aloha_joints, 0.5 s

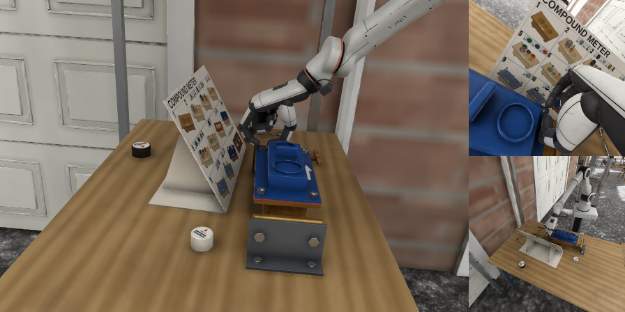R joints 35 30 103 55 15 -75, 653 -333 112, 7 -2 -100, 95 -30 8, 6, tips 19 48 155, 26 87 158, 9 64 90, -14 61 80, -31 59 73. Torso joints 575. Base. Camera 874 637 516, -14 -91 -40, -99 12 6
[0.609, 0.517, 1.803, 0.959, 0.266, -1.311, 0.04, 0.019, 0.048, 0.155, 0.026, 0.087, 0.158, 0.009, 0.064, 0.090, -0.014, 0.061, 0.080, -0.031, 0.059, 0.073, 0.575, 0.000, 0.000, 0.000]

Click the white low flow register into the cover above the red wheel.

[0.638, 0.504, 1.770, 0.732, 0.327, -1.138, 0.09, 0.024, 0.042, 0.155, 0.025, 0.092, 0.156, 0.009, 0.062, 0.105, -0.014, 0.058, 0.090, -0.031, 0.056, 0.081, 0.575, 0.000, 0.000, 0.001]
